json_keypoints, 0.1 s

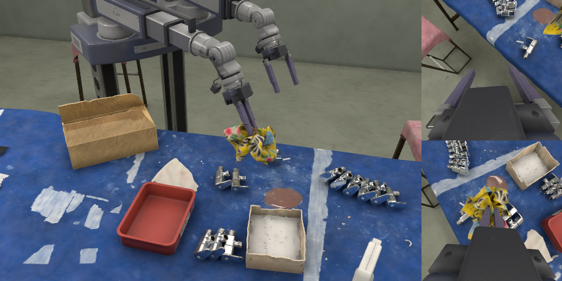R 750 -48 156, 55 9 -83, 17 -98 0, 8. L 605 209 159, 57 4 -82, 7 -100 0, 80. Camera 1550 -708 885, -68 43 -60, 54 84 -1
{"right": {"points": [684.7, -59.6, 255.6, 747.6, -34.3, 155.6, 752.6, -62.2, 155.7]}, "left": {"points": [536.7, 204.2, 257.3, 608.9, 159.3, 159.0, 601.7, 259.1, 159.0]}}

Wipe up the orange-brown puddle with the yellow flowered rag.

{"right": {"points": [746.5, -56.1, 256.1, 810.8, -33.5, 156.6, 814.7, -57.6, 156.7]}, "left": {"points": [536.5, 204.2, 257.7, 608.7, 159.3, 159.3, 601.4, 259.1, 159.3]}}
